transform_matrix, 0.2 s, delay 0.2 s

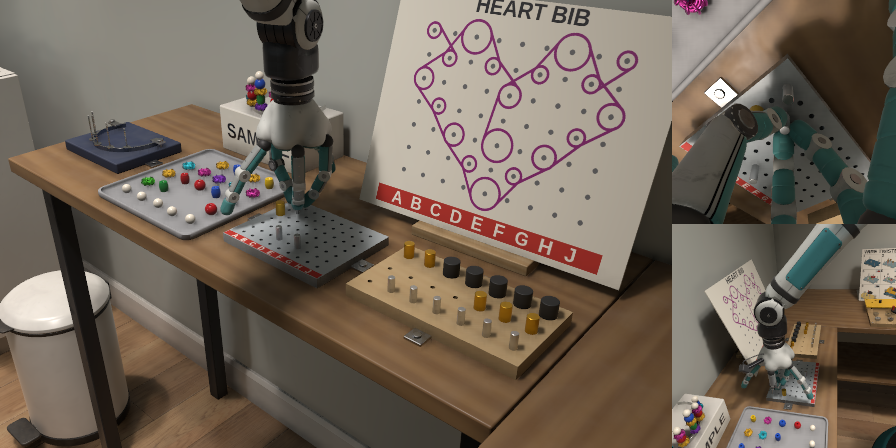R 678 124 842, 0 0 -100, -4 -100 0, 6, tips 0 -10 147, 101 -33 138, 7 10 148, -7 9 147, -101 -33 138. Base. Camera 53 -538 1280, 64 60 -47, 68 -73 -1
matrix: 0.999 -0.041 0.000 0.678 -0.041 -0.999 -0.001 0.124 0.000 0.001 -1.000 0.842; gripper: 0.006; thumb: 0.000 -0.010 0.147; index: 0.101 -0.033 0.138; middle: 0.007 0.010 0.148; ring: -0.007 0.009 0.147; little: -0.101 -0.033 0.138
base: 0.000 0.000 0.000

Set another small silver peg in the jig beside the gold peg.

matrix: 0.999 -0.041 0.000 0.678 -0.041 -0.999 -0.001 0.125 0.000 0.001 -1.000 0.835; thumb: 0.000 -0.011 0.147; index: 0.102 -0.033 0.138; middle: 0.008 0.010 0.148; ring: -0.007 0.009 0.146
